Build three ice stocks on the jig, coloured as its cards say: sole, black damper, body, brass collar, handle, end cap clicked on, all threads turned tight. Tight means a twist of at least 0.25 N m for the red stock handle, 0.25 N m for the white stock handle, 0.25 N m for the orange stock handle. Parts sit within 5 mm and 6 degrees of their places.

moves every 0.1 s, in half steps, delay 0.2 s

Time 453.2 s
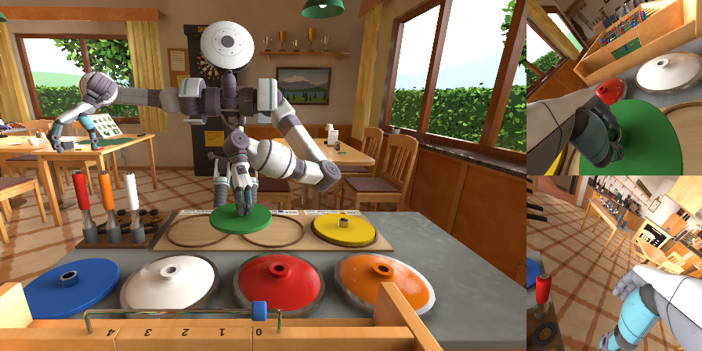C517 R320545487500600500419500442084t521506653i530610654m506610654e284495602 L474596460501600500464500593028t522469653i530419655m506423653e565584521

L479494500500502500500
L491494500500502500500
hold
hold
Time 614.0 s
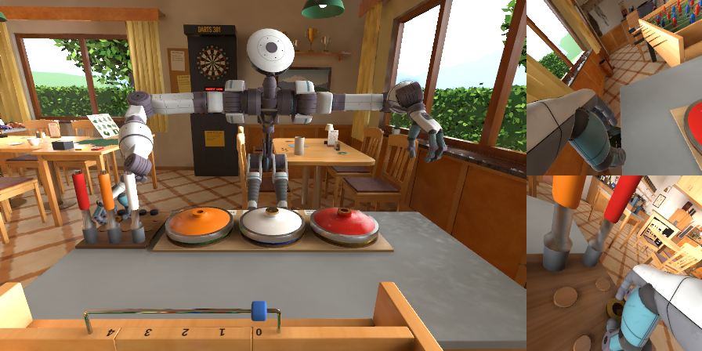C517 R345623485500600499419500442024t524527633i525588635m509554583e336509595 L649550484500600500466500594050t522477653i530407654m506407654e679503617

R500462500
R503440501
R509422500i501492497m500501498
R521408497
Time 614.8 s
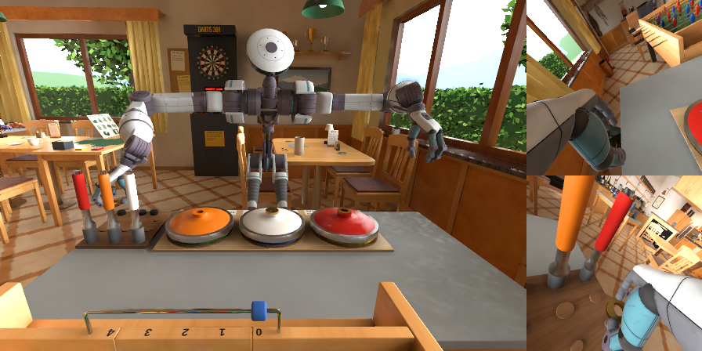C517 R350600484500600499419500442025t524527633i525588636m509556578e335507603 L649549484500600500466500594050t522477653i530407654m506407654e679503617

R597464484496488498500e503488469
R602482486496488498500e507486459
R604490485496488498500e509488451
R607500485495488496500e512492447
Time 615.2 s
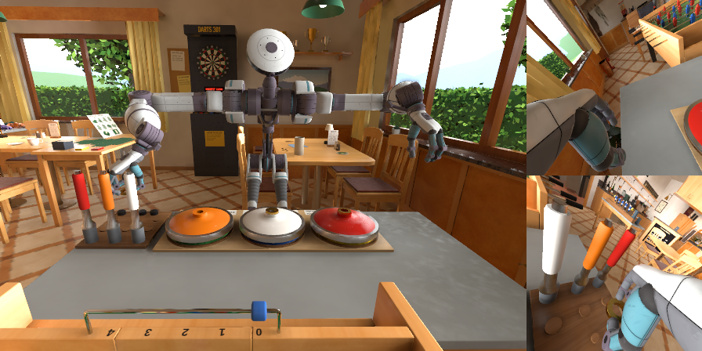C517 R368589481501600497422499437025t524527633i525588636m509556578e336505597 L649550484500600500466500594050t522477653i530407654m506407654e679503617

R606504484495488496500
R606506484495488496500
R606506484497486495500
R604508485497486495500
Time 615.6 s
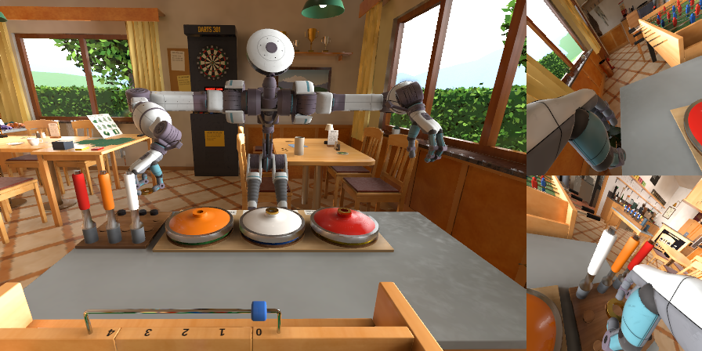C517 R390589478503600494428498431025t524527633i525588636m509556578e339503585 L649549484500600500466500594050t522477653i530407654m506407654e679503617

R604510485495488496500e527496430
R596514487495488496500e527494434
R583518488495488496500
R561522493497488495500
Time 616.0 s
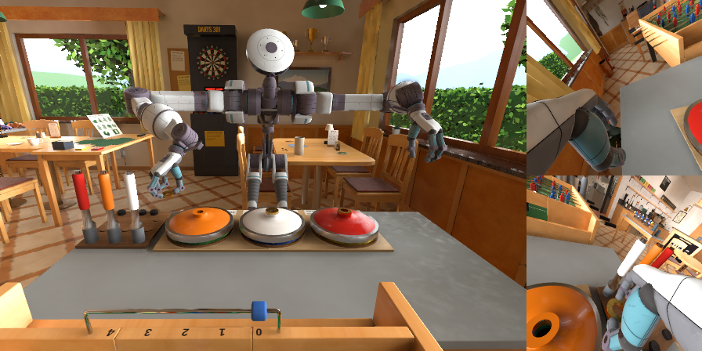C517 R411591474507599491434498425025t524527633i525588636m509556578e344503571 L649549484500600500466500594050t522477653i530407654m506407654e679503617

R541524495497488495500
R521518497495490496500
R509514500496492498500
R503506501
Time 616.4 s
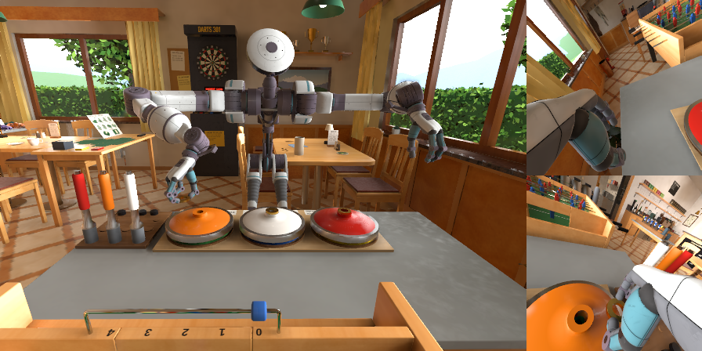C517 R423595473510599490441498420025t524527633i525588636m509556578e346505566 L649550484500600500466500594050t522477653i530407654m506407654e679503617

hold
hold
hold
hold
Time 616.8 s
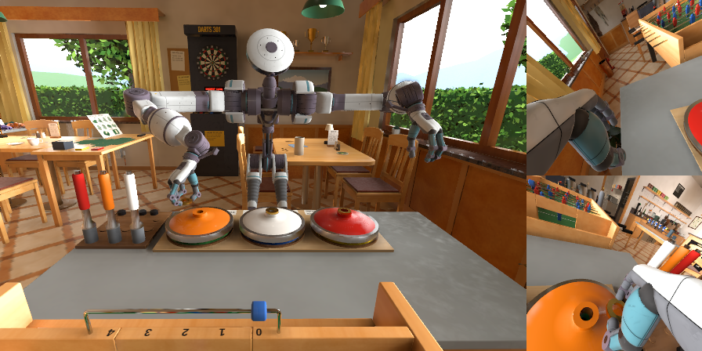C517 R424597472511599489443497418025t524527633i525588636m509556578e346505566 L649550484500600500466500594050t522477653i530407654m506407654e679503617

R510502497
R526504492498500501500
R543508487496500505500
R555512483495500507500e537502435
R555516483495500507500
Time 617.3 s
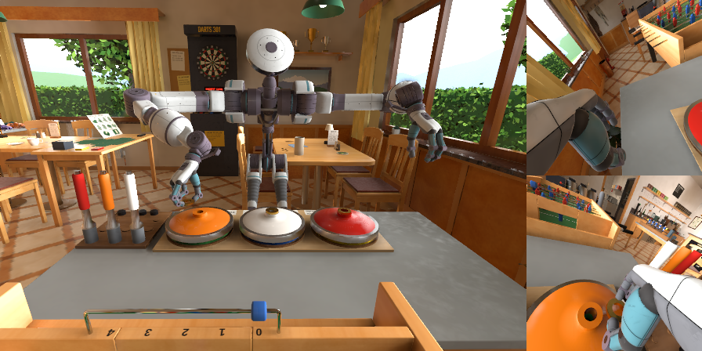C517 R428598471510599488443495418025t524527633i525588636m509556578e349506561 L649549484500600500466500594050t522477653i530407654m506407654e679503617

R545520486494500506500
R527524494496500505500
R511524499t500504499i501494498
R502518499t500501500i500498500
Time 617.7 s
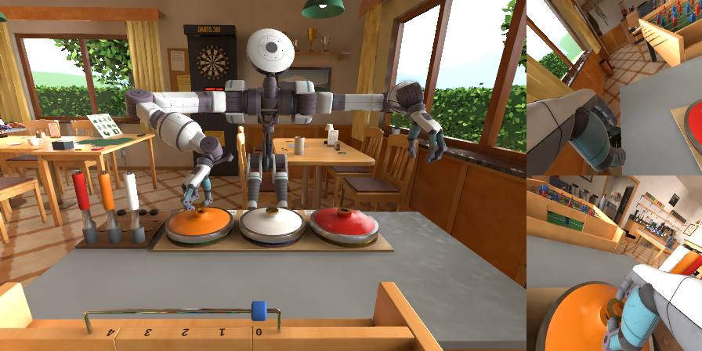C517 R437602468505599484443490418025t524527633i525588636m509556578e356508550 L649550483500600500466500594050t522477653i530407654m506407654e679503617

R500510500t500499500i500501500
R498506501
Ri500501500
R498504501t500498501i500501500
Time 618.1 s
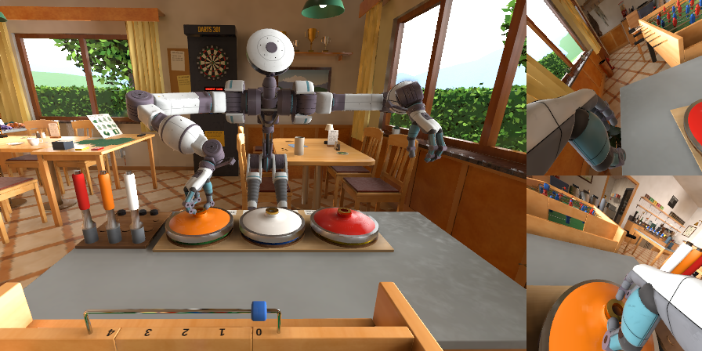C517 R437604468505599484443490418025t524527632i525590636m509556578e356509550 L649549484500600500466500594050t522477653i530407654m506407654e679503617

R498502501t500495503i500503500
R500500500t499493505i499506503m500499504
R500500500t499492506i499504503m500499507
Rt498492505m500500507
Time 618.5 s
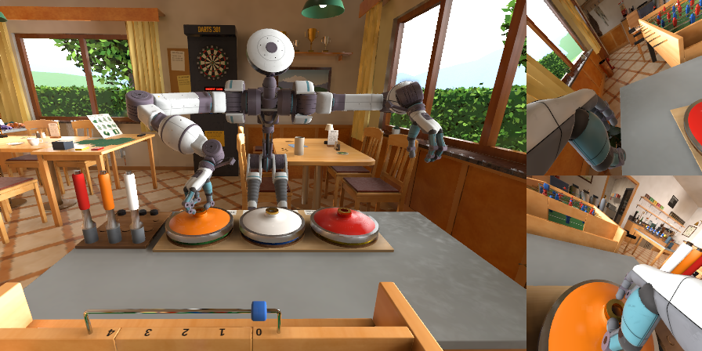C517 R437603468505599484443490418029t524525634i524593637m509555579e356509550 L649550484500600500466500594050t522477653i530407654m506407654e679503617

R499504503m500500508
R499502503t498492503i500499500m500500507
R499498503t498492503m500500506
R500486500498500501500t500500499m500500503
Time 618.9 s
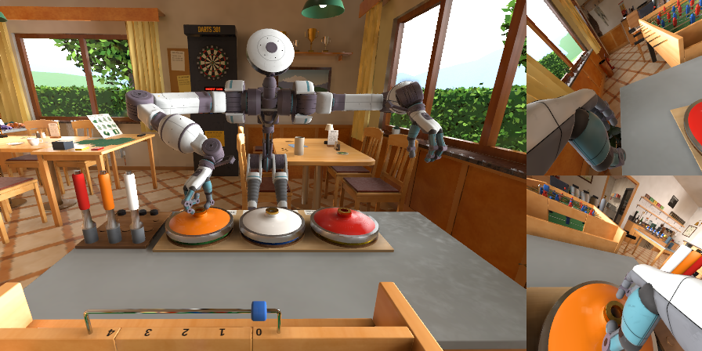C517 R437603468505599484443490418035t523520638i524595639m509554590e356509550 L649550484500600500466500594050t522477653i530407654m506407654e679503617

R500474500t502504498
R500466500
R500462500t501502499
R500468500t500501499e498480504
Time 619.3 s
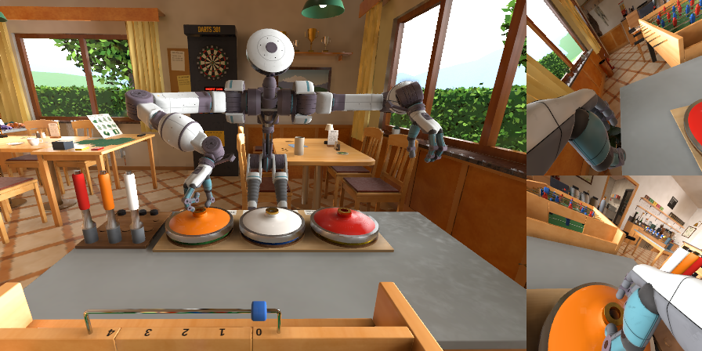C517 R437598468505599484443489418033t524521637i524594639m509554593e355507551 L649550484500600500466500594050t522477653i530407654m506407654e679503617

R500478500
R500488500
hold
hold
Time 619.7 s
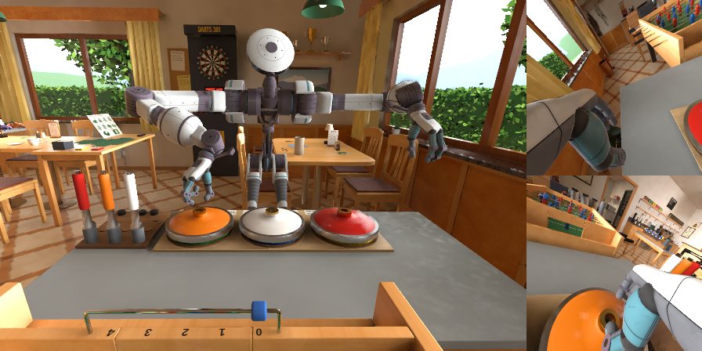C517 R437593468505599484443489418032t524522636i524594639m509554593e355504552 L649550484500600500466500594050t522477653i530407654m506407654e679503617

hold
Rt500499501i500501502m500500501
Rt501494508i500509509m499501514
Rt503482515i502522515m498513538
Rt500473514i504529511m497548555
Rt498474507i506521505m498571543
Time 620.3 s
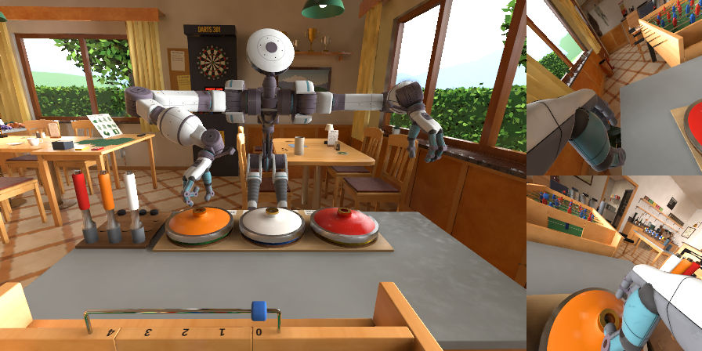C517 R437593468505599484443489418048t525514646i524607650m508556612e355504552 L649550484500600500466500594050t522477653i530407654m506407654e679503617

Rt498483500m499559519
Rt497493499i502503500m500528502
Rt498497499i501502500m500509499
hold
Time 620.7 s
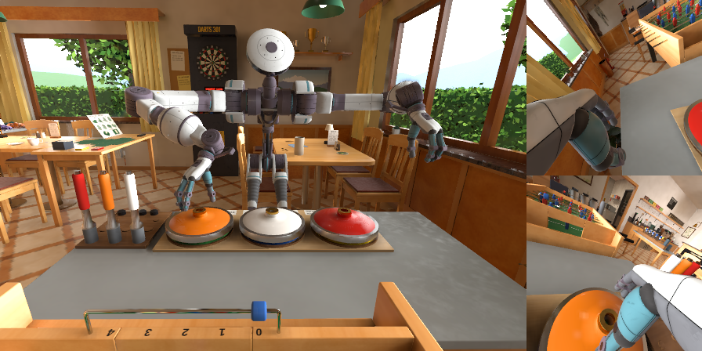C517 R437593468505599484443489418119t523487652i530629654m505627655e355504552 L649550484500600500466500594050t522477653i530407654m506407654e679503617

hold
R500486500501498502500t500505502i500498501m500496500
R497472499503494501500t500509502i500495501m500492500
R492450493503490501500t500511501i500491500m500489500
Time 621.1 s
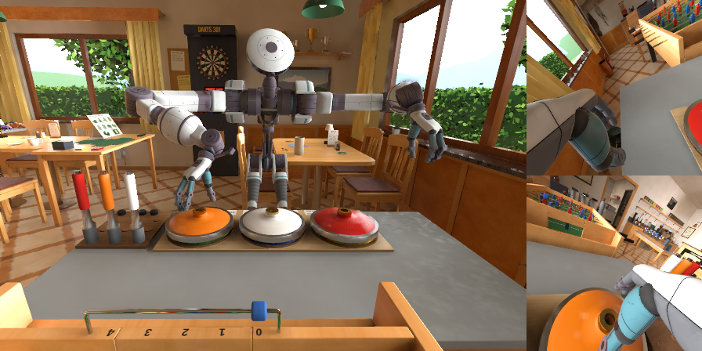C517 R437593468505599484444489418119t522487652i530628654m505629654e355504552 L649550484500600500466500594050t522477653i530407654m506407654e679503617

R482438489505488502500t500510500i500490500m500489500
R469424481505488502500t500510499i500491499m500490500
R452420472505486502500t500510500i500491500m500490500e474466547 Le498500501
R433422460504486502500t500510500i500490500m500490500e471466551
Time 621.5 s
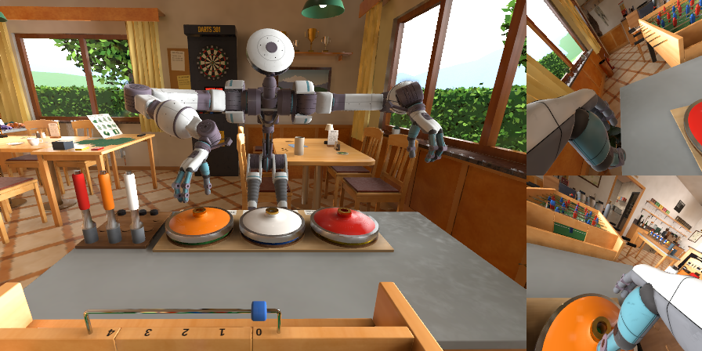C517 R434581466505599488450491414093t522502653i530615655m505615654e351499557 L649550484500600500466500594050t522477653i530407654m506407654e679503617

R421430453504486502500t500511500i500490500m500489500
R411442449505488502500t500511500i500490500m500489500
R406450448505488502500t500510500i500490500m500489500
R402454450504486502500t500508500i500495500m500495500
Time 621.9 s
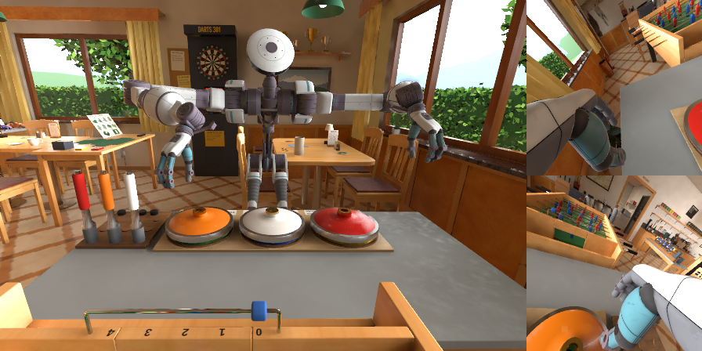C517 R419566458504600492459494409066t522515653i530602655m506601654e346494567 L649550484500600500466500594050t522477653i530407654m506407654e679503617

R401456455504486502500t500502500i500495500m500496500
R397454464504488502500t500502500i500496500e486492536
R395454470502488503500t500502500m500498500e488488532
R393454478502488503500t499500500i500499500
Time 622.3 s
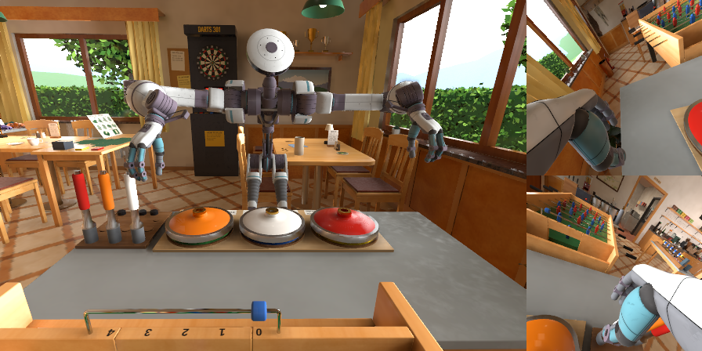C517 R398557448504600496468497405053t522521653i530594655m506594654e343493574 L649550484500600500466500594050t522477653i530407654m506407654e679503617

R393454485504486502500t500501500
R391456495505486504500
R390458500503488505500
R391462507502490503500
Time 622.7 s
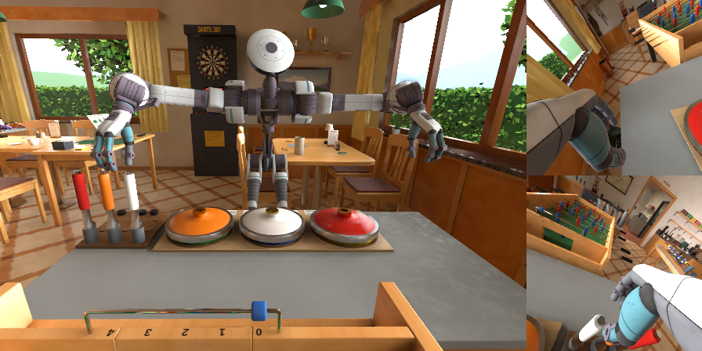C517 R376548445502600498477499403050t521523653i530593655m506593654e341493580 L649550484500600500466500594050t522477653i530407654m506407654e679503617

R390466509501492502500e491502528
R398482510e493500520
R410498507e494502515
R437522506
